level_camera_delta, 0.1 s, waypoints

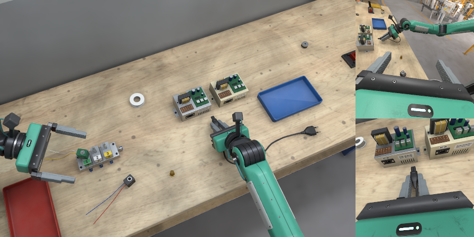R 137 948 469, -32 60 74, 92 0 39, 16. L -245 725 272, 95 30 -9, -7 -8 -99, 110. Camera 978, 0 89 46, 100 -1 0

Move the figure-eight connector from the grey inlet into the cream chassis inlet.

R541499518501502500484 L500500500500500500500
